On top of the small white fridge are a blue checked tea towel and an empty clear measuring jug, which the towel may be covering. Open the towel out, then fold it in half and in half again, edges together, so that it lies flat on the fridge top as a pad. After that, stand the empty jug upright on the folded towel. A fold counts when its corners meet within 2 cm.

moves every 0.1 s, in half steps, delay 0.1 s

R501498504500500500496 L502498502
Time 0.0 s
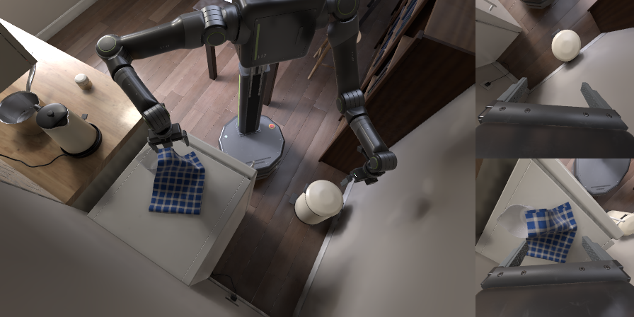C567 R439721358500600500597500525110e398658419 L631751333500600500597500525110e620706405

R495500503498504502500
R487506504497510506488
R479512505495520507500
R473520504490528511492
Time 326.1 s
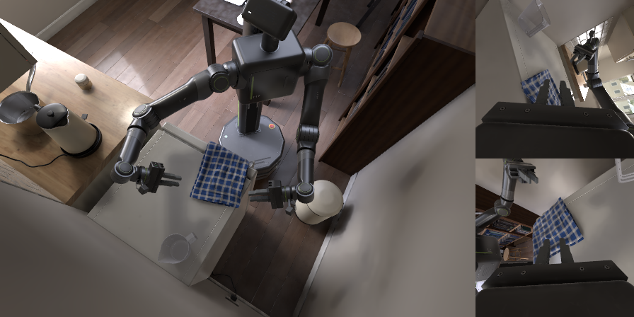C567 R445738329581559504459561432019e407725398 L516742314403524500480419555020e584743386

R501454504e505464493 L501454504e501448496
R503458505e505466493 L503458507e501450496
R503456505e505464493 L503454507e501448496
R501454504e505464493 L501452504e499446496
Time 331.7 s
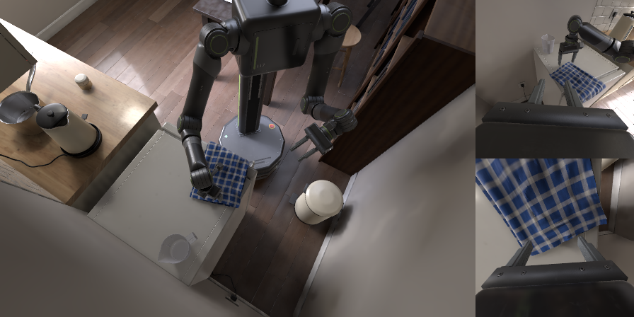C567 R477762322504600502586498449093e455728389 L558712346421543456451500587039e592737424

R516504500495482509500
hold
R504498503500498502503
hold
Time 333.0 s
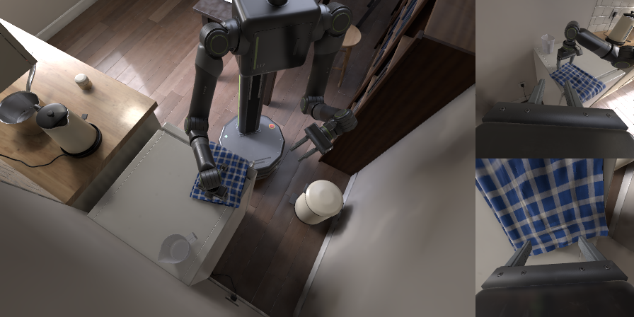C567 R479767322499600500590501457096e460730390 L558712346421543456451500587039e592737424

R502514502
hold
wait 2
R500500502
R500504502
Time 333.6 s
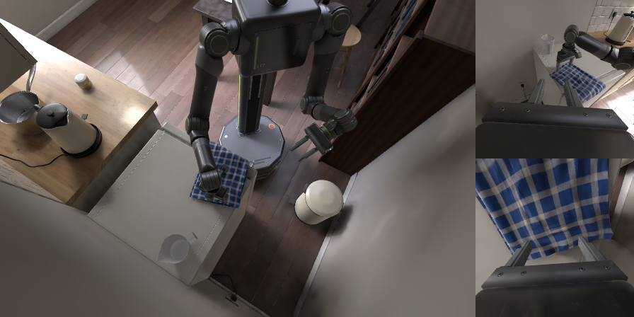C567 R479770322500600500590500457096e461731391 L558712346421543456451500587039e592737424

R501506504
R501506504
R502506502
R502506502
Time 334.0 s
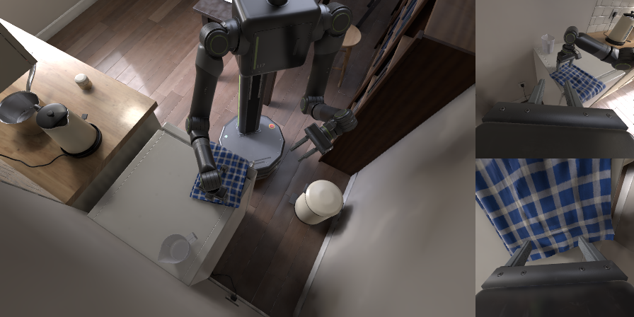C567 R479772322500600500590500457096e461731392 L558712346421543456451500587039e592737424

R502504502
R502504502
R502506502
R502508502
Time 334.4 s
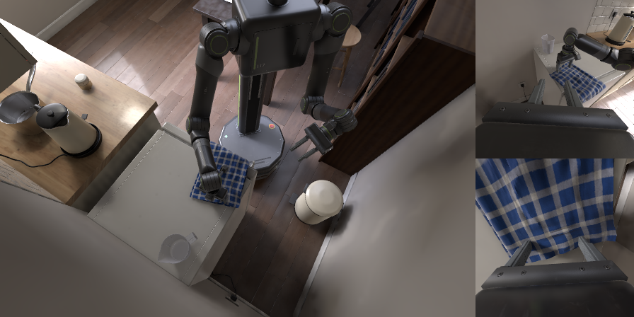C567 R479773322500600500590500457096e461732392 L558711346421543456451500587039e592736424

R502498502
hold
hold
hold
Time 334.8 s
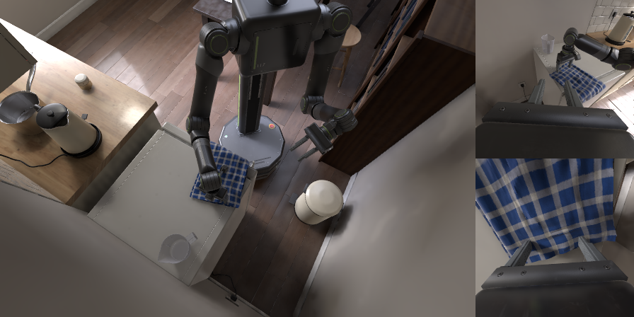C567 R479773322500600500590500457096e461732392 L557712346421543456451500587039e592737424

hold
hold
R499500504500500500500
R497502506
R491502503500502500500
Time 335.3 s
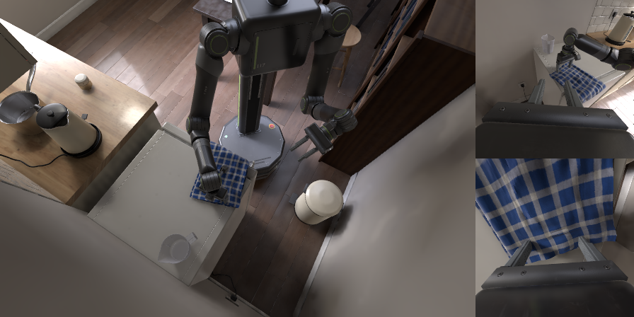C567 R479773322500600500590500457096e461732392 L558712346421543456451500587039e592737424

R482500501500508500497
R470500497500514502490
R460500494502518502490
R457500491502518500490
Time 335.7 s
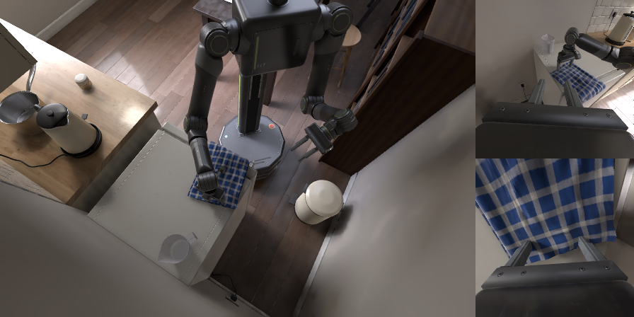C567 R476773322500600499588499452096e458731392 L558711346421543456451500587039e592737424

R455500491500518500510
R455500493500518502509
R457500493500518502500
R457500493500518502500
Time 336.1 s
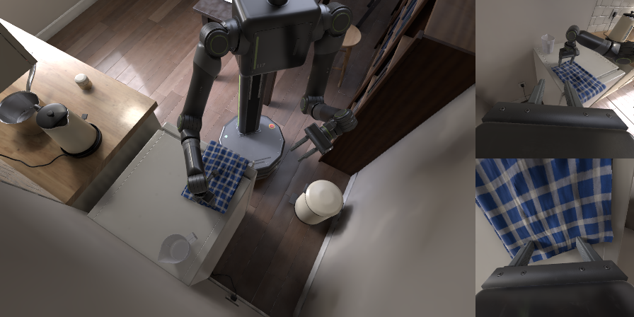C567 R466773319501600500580499440086e452727391 L558712346421543456451500587039e592736424

R458500494500518502500
R466500495500514502500
R476500496500508500500
R488500500500504500500
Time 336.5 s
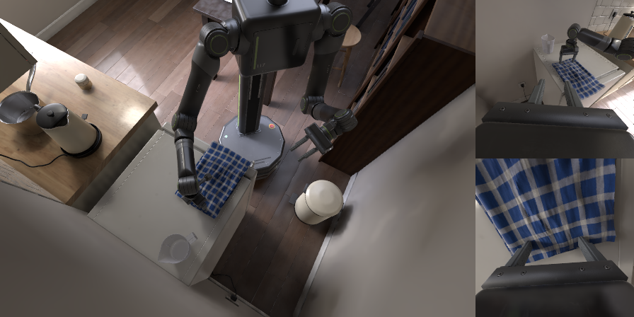C567 R458773318500600500572500431095e447724390 L558711346421543456451500587039e592737424

hold
hold
R488500500500504502500
R476502498500508502500
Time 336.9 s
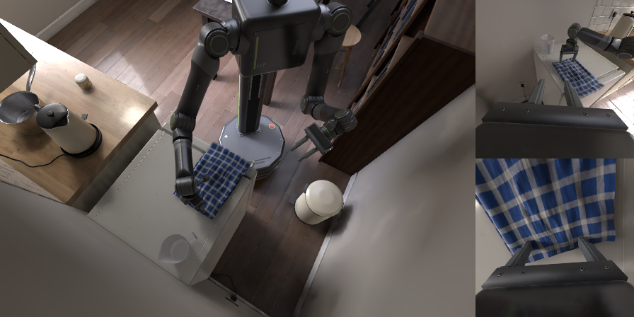C567 R456773317501600500571499430095e446724390 L558711346421543456451500587039e592737424

R464502495500512500500
R455500493502516500500
R449500492502516502500
R449502492500516502500
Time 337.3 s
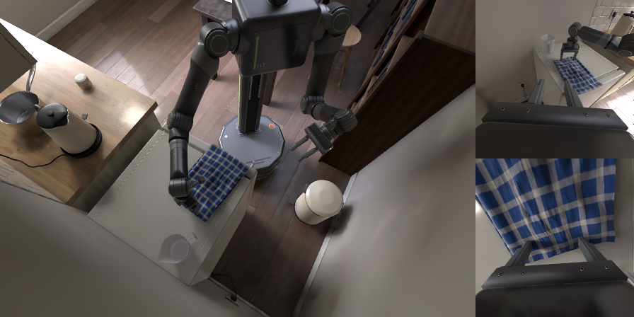C567 R449773316501600500565499424095e443721389 L558711346421543456451500587039e592737424

R449500492500516500500
R446500494500516502500
R448502494500514502500
R449500492500514500500
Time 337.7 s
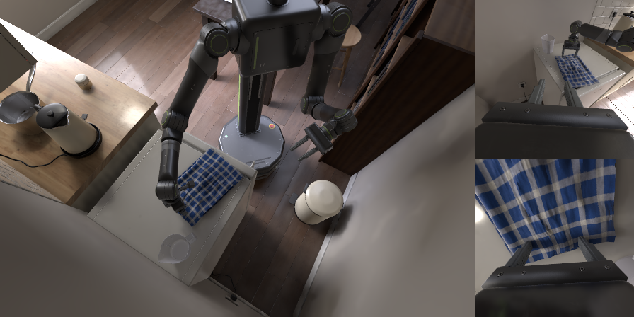C567 R437773313500600499555499416095e439715387 L558712346421543456451500587039e592737424

R449500492502514502500
R449502492502512502500
R448500494500510500500
R448500496500512502500
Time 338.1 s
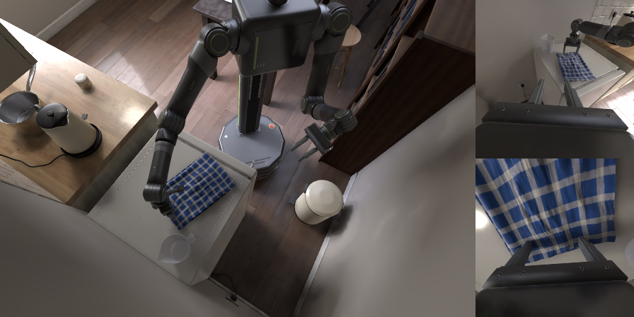C567 R426773310501600500547500412095e437710382 L558711346421543456451500587039e592737424

R448500494500512502500
R450500494500510502500
R460502496502508502500
R474500498
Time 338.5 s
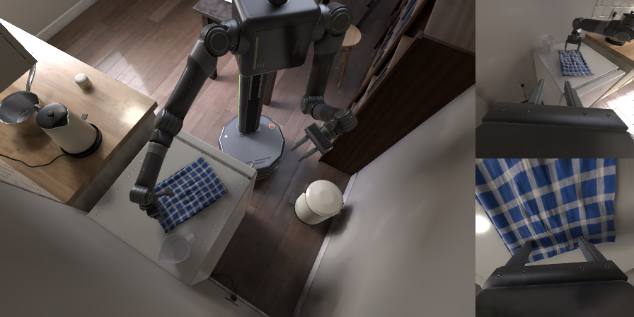C567 R415773308500600499539499408095e438703376 L558711346421543456451500587039e592737424

R490500502500502500500
hold
hold
hold
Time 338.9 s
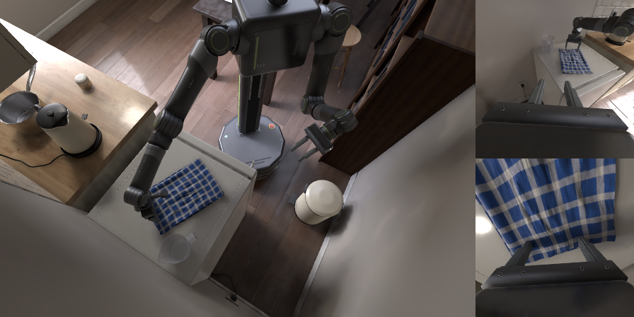C567 R412773308501600499538499408095e439701375 L558712346421543456451500587039e592737424

R501482504
R505462505500500502497
R512446502499498504497
R522438499497498504500
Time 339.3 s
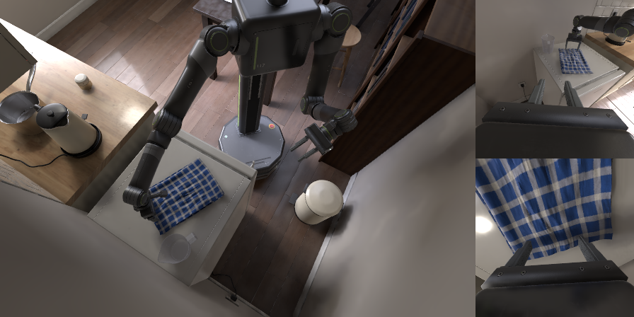C567 R412770308500600500538500408095e436702377 L557712345421543456451500587039e592737424

R541432494495494505500
R556428490495490509484
R565426486492490511500
R570432482492490511493
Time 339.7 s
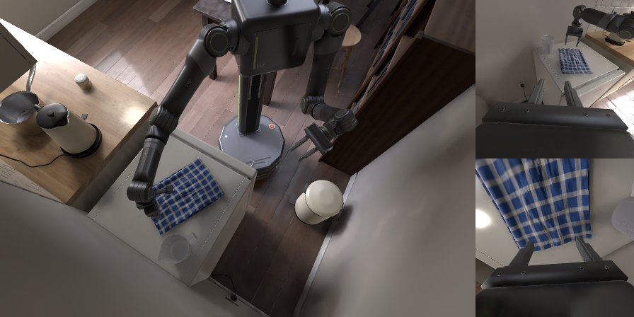C567 R422754305494600495543499410078e433704381 L558711346421543456451500587039e592737424

R575444475492490511500
R580458470494490511493
R584472464494490513500
R587482459494490513494
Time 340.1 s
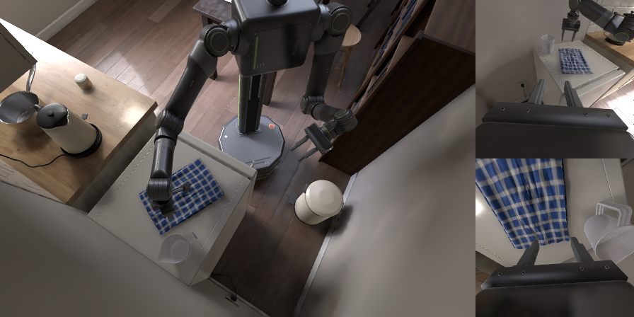C567 R439743299485598489550498414064e444707375 L558712346421543456451500587039e592737424

R587488459494490511500
R585488459494490511494
R583488460492490511500
R576490465492490511500
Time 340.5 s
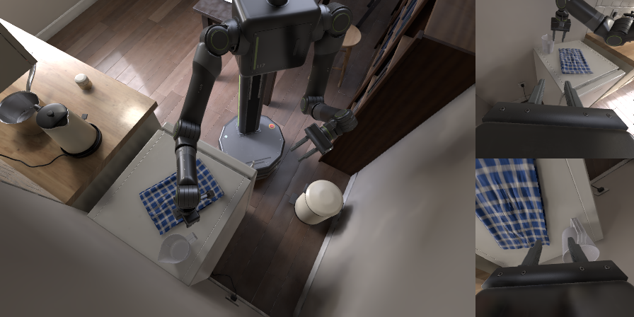C567 R458740289478596484557499418052e462708367 L558712346421543456451500587039e592737424

R557492474495492509500
R537492485497496506500
R519496495
R506498501500500500497
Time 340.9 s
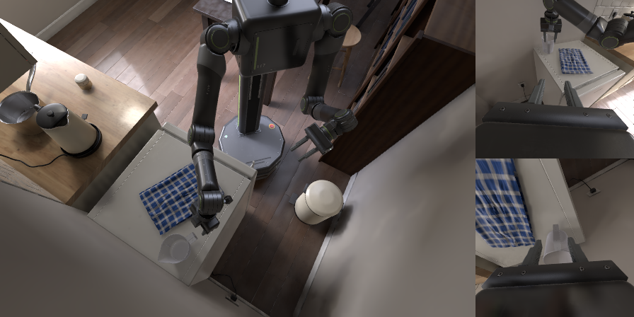C567 R469739284473594479561500420052e470707365 L558712346421543456451500587039e592737424

R500498502500500500497
hold
R501496504498500500497
hold
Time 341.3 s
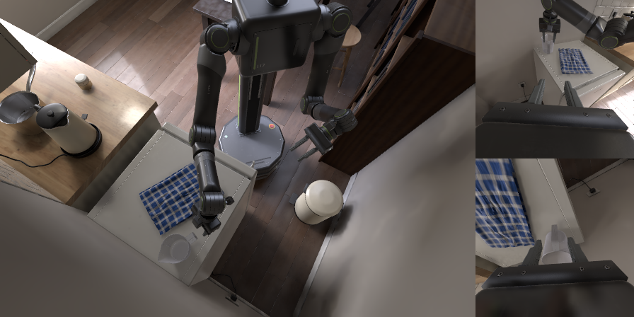C567 R469739283473594479561500421049e470707365 L557711346421543456451500587039e592737424

R501498504
hold
hold
R489502517502500500508
R472508534502502498523
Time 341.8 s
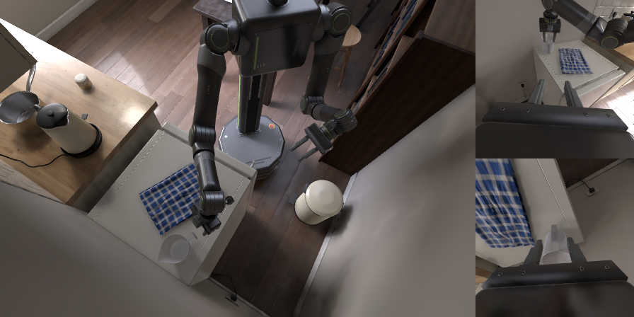C567 R468740284473594479561500421049e469708365 L558712346421543456451500587039e592737424

R456516550503502496500
R442522562505502495537
R432526560505504493500
R425528551505504493522
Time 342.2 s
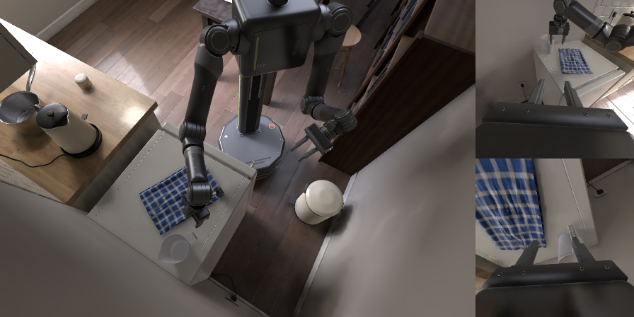C567 R456745296476596483559500419083e455714374 L557711346421543456451500587039e591737424

R420532530505504493500
R417536513505502493504
R415538503505502495500
R415538497505502495505
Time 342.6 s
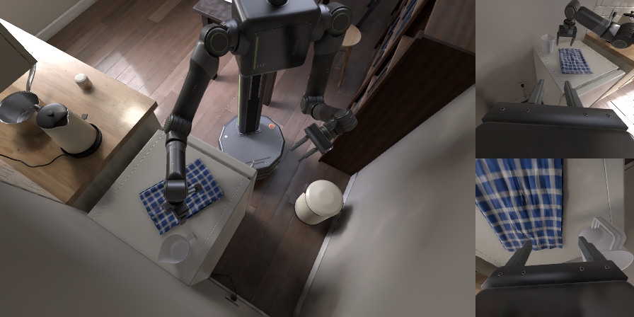C567 R439752300481597487558500418095e445712379 L558712346421543456451500587039e592737424

R419536498505502495500
R424536496505502495500
R444540495
R466542495
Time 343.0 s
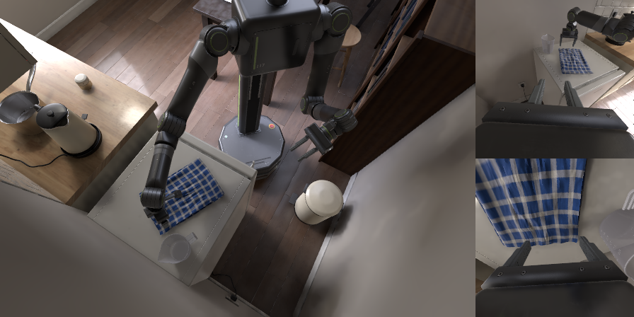C567 R422761298485598491556501417100e440706377 L557711346421543456451500587039e592737424

R483538495
R490528496500500500500
R498514500
hold
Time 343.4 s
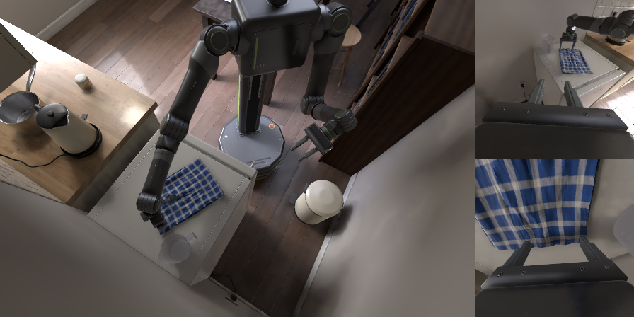C567 R417769296485599491556501417100e444703372 L558712346421543456451500587039e592737424

hold
R501496506
hold
hold
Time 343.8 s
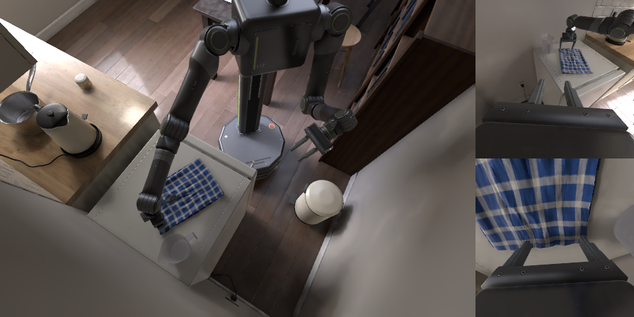C567 R417770296485599491556501417100e445702371 L558711346421543456451500587039e592737424

R505496505
R505494507
hold
hold
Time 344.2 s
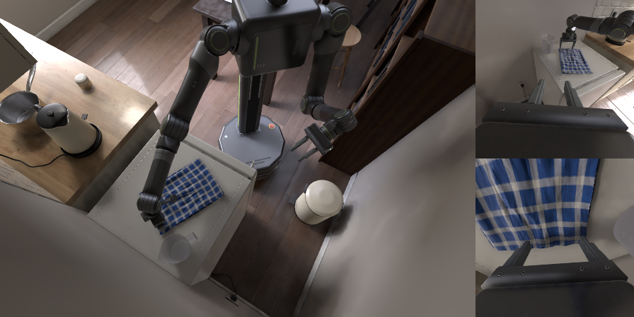C567 R418769296485599491556501417100e444703372 L558712346421543456451500587039e592737424

hold
R503498505
R503502505
R503506505
R501506504
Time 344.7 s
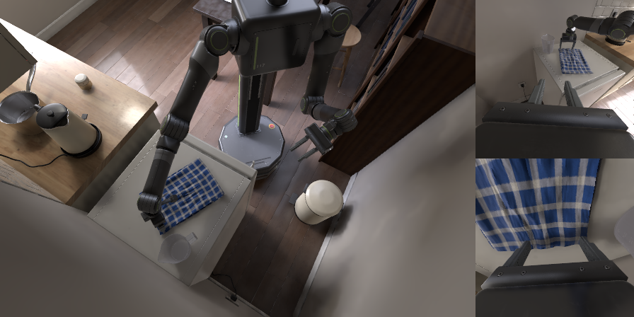C567 R418770296485599491556501417100e444703372 L558712346421543456451500587039e592737424

R501506504
R503504505
R503504507
R501504506
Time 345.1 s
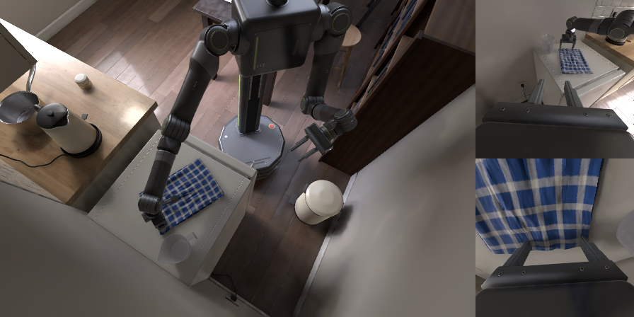C567 R418773296485599491556501417100e446702371 L558712346421543456451500587039e592737424

R501506506
R503496507
hold
hold
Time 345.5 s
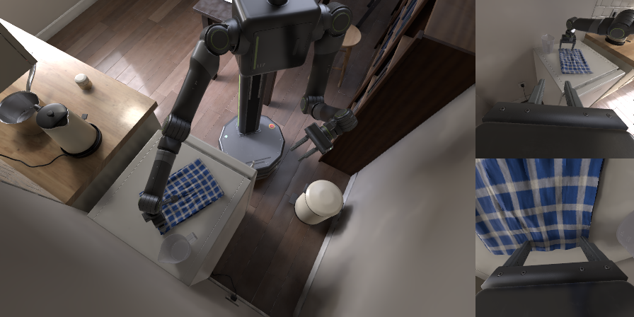C567 R418773296485599491556501417100e446702371 L558712346421543456451500587039e592737424

hold
hold
hold
hold
hold
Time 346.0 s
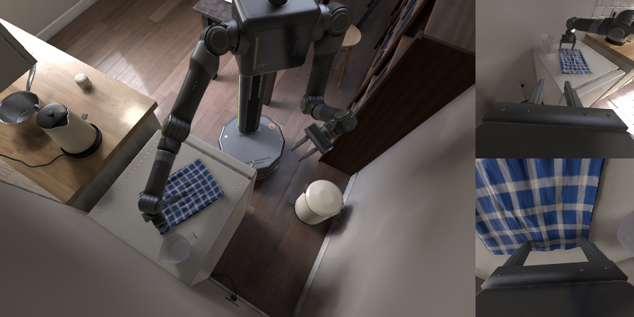C567 R418773296485599491556501417100e446702371 L558711346421543456451500587039e592737424

R501498506500500502505
hold
R501498508500500500510
R498498510
hold
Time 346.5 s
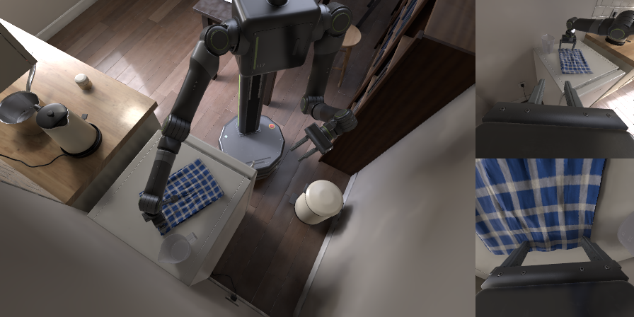C567 R417773297485598491556501417110e445703372 L558711346421543456451500587039e592737424

R501498508
hold
hold
hold
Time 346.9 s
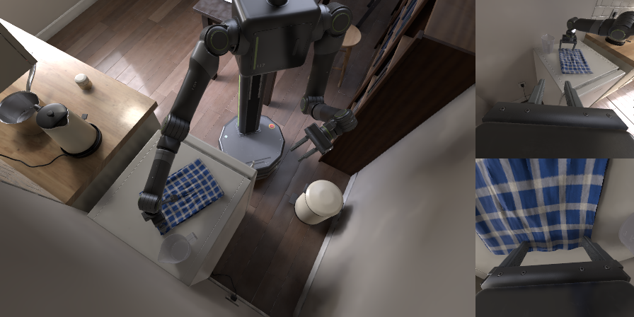C567 R417773297485598491556500417110e445704372 L558712346421543456451500587039e592737424

R503496507
R503496509
R505496509
R507494509
R507494509
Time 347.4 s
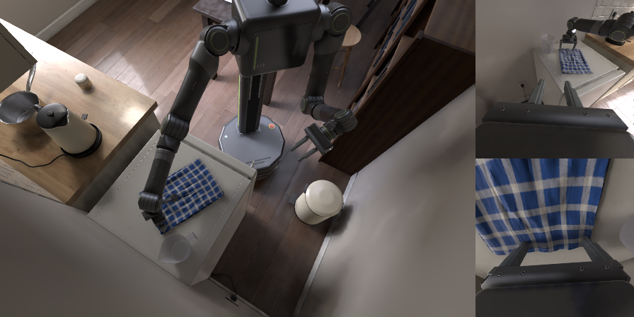C567 R418772298485598491556501417110e444705374 L557712346421543456451500587039e592737424

R507494509
R507484507
R505472509
R502456516
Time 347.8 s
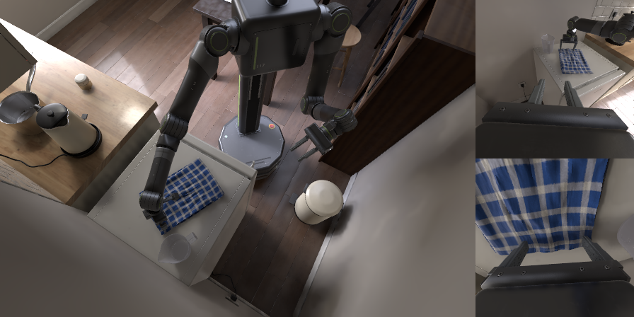C567 R419770299485598491556501417110e442706376 L558712346421543456451500587039e592737424

R500446528
R497448534
R497462534
R499478522
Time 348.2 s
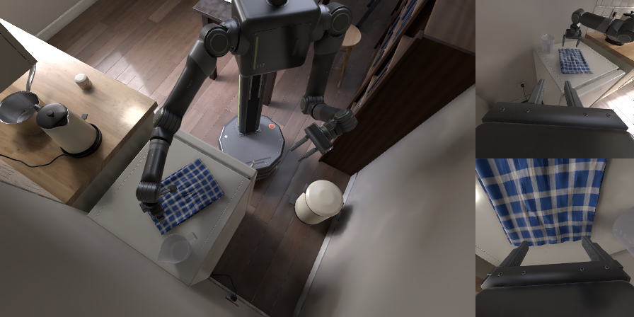C567 R418760304485598491556501417110e435707382 L557711346421543456451500587039e592737424

hold
hold
hold
hold
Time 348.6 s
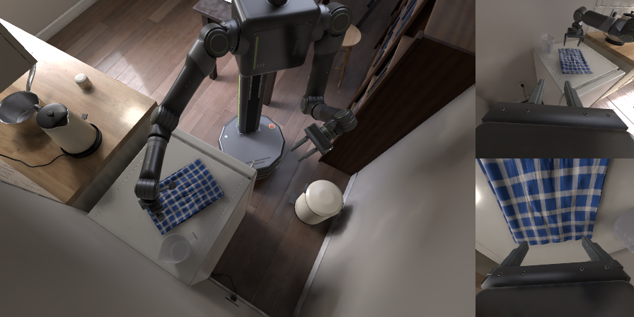C567 R418759306485598491556501417110e433707384 L558712346421543456451500587039e592737424

hold
hold
R502498502
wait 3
R516486500500500502495
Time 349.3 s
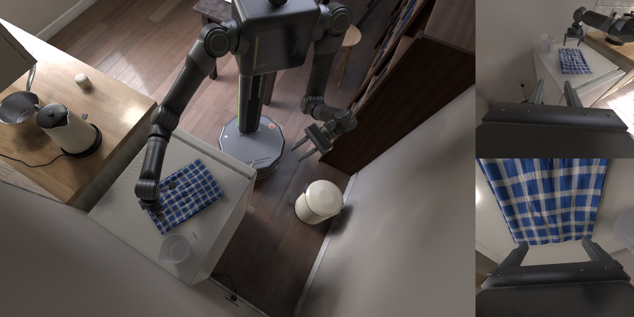C567 R418759306485598491556501417110e433707384 L558712346421543456451500587039e592737424

R535474495497500504483
R556462490495498503500
R571452489495498505471
R579448484495498505500
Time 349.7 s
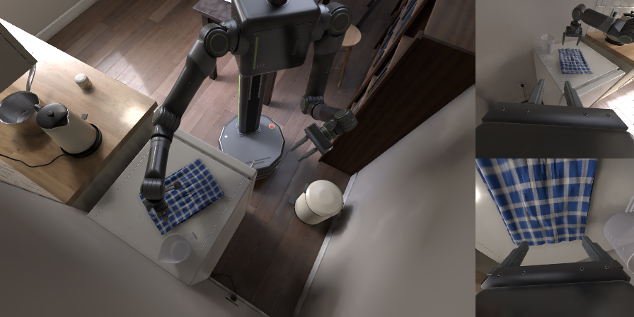C567 R425754304483598489557501418108e435709384 L557712346421543456451500587039e592737424

R582452478495498505478
R585462471495498505500
R585470462495496507491
R584478456495496507500
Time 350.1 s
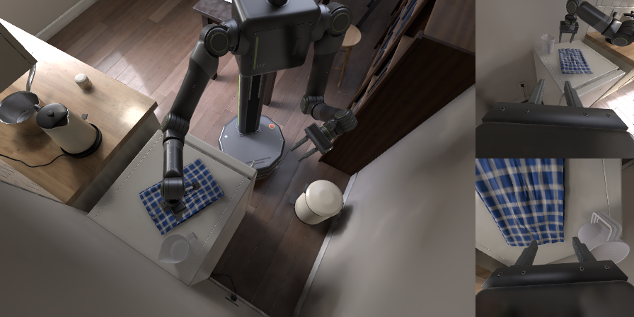C567 R443745299479597485558500418071e445711378 L558712346421543456451500587039e592737424

R584482454495498507491
R579484458495498507500
R571484460495496505497
R555488470497498504500
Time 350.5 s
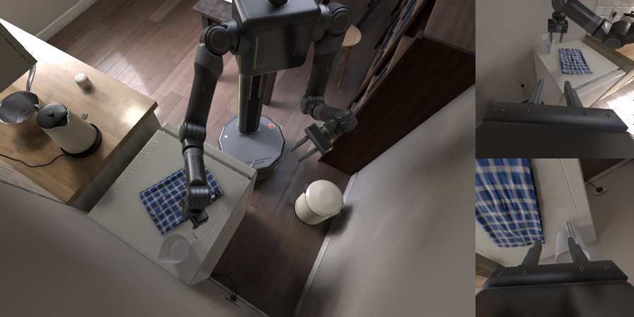C567 R463741287474595481560500420050e466709367 L558712346421543456451500587039e592737424

R535490483497500504500
R517494493
hold
hold
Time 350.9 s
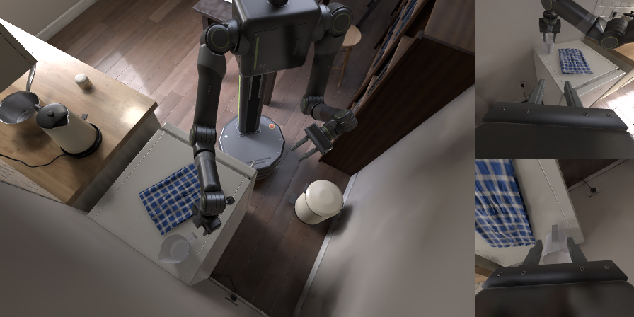C567 R470739283472594480560501420050e471707364 L558712346421543456451500587039e591737424

hold
R494514499
R487530492500500500497
R482540487
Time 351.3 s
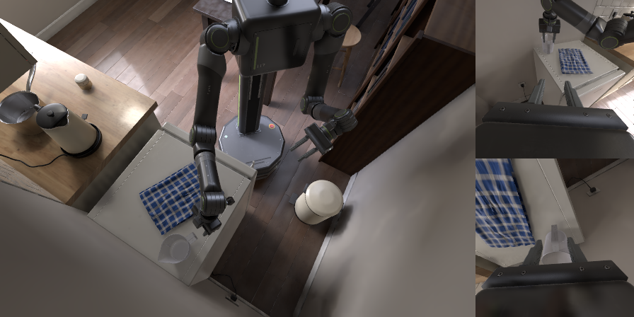C567 R469741283472594479560501420050e471707364 L558711346421543456451500587039e592737424

R482544485
R482548485
R482546487
R485538490
